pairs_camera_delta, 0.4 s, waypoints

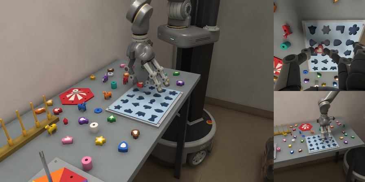R 15 -43 909, 2 87 49, 84 25 -48, 28, tips 0 -28 175, 30 110 168, 0 23 178, -30 110 168. Base. Camera 1278, -2 -87 -49

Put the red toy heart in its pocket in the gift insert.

position x=+0 y=+27 z=-27 rotation rx=-1.0 ry=-28.6 rz=-16.2 grip=-14 thumb thumb_x=+0 thumb_y=+3 thumb_z=-1 index index_x=+0 index_y=+0 index_z=+0 middle middle_x=+0 middle_y=-4 middle_z=-1 ring ring_x=+0 ring_y=+0 ring_z=+0
